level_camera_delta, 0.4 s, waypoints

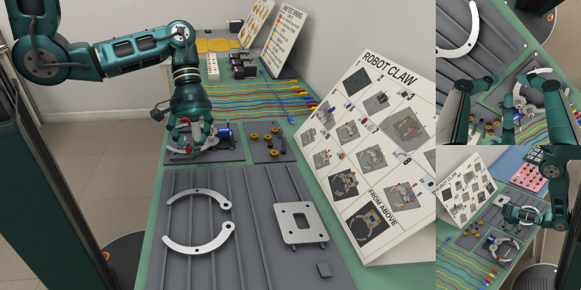R -69 372 527, -1 100 1, -29 -2 96, 40, tips 0 -28 153, 24 14 153, -24 14 153. Base. Camera 446, -1 58 81, 100 2 0

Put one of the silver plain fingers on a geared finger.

R536525399498472499501t500500500i500500500m500500500 B500500500
